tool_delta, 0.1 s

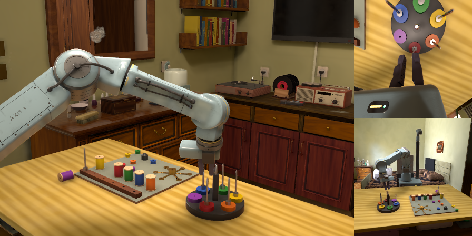R 93 395 976, 5 94 33, 99 0 -15, 15. Base. Camera 527, 0 25 97, 100 -1 0

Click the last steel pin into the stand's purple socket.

R522464485500500499513
